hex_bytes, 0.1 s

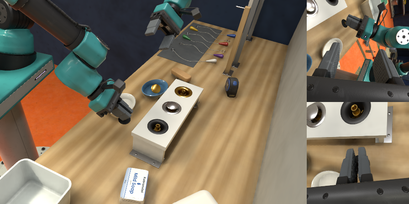R -41 517 554, 74 67 -10, -28 17 -95, 7. L 45 355 732, -36 50 -79, -68 -71 -14, 60. Camera 612, 5 64 76, 100 -8 0

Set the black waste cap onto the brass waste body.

82A7C07DB8667DD8E1FFF8008008008008008005B8
